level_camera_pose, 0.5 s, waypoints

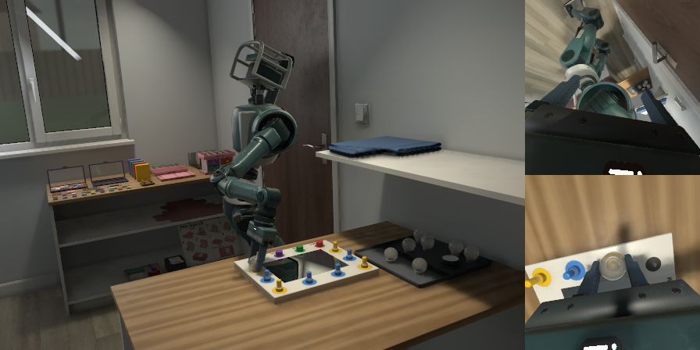R -56 567 1347, -26 96 -13, -43 1 90, 43. L -2 201 2413, 22 81 -54, 89 -40 -23, 110. Base. Camera 618, -1 21 98, 100 6 0
R486642587474596487457501590043 L499550853522581446589460477110 B500500500

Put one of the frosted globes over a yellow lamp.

R485647588475596488458500591030
